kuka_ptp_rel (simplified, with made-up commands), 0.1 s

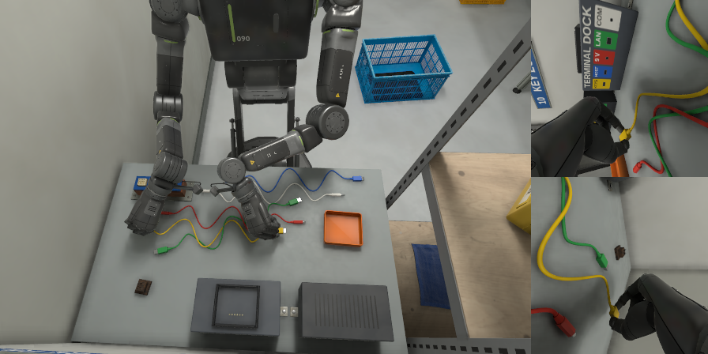R joints 16 16 -13 98 -26 -77 0, 509 -363 44, 2 -68 -73, 100 -2 4, 5, tips 14 31 125, 16 59 126, 6 44 66, -10 42 59, -21 41 53. L joints 49 -3 -70 69 -11 -100 40, 528 38 43, 7 68 -73, -100 5 -4, 5, tips 14 -32 124, 16 -59 126, 6 -44 66, -10 -42 59, -21 -40 54. Torso joints 376. Base. Camera 802 29 901, -46 -2 -89, 0 100 -3

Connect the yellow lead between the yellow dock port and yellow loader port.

R: PTP_REL {A1 -0.06, A2 -0.08, A3 -1.03, A4 1.21, A5 0.92, A6 0.50, A7 -1.30}
R: GRIP(0.0)
R: SET_thumb({thumb_x 0.0, thumb_y 4.1, thumb_z -1.2})
R: SET_index({index_x 0.6, index_y -3.6, index_z -1.1})
L: PTP_REL {A1 -0.01, A2 2.33, A3 -0.09, A4 3.36, A5 0.79, A6 1.07, A7 -2.04}
L: GRIP(0.0)
L: SET_thumb({thumb_x 0.0, thumb_y -3.7, thumb_z -1.1})
L: SET_index({index_x 0.6, index_y 4.0, index_z -1.6})
L: SET_middle({middle_x 0.1, middle_y 0.0, middle_z -1.2})
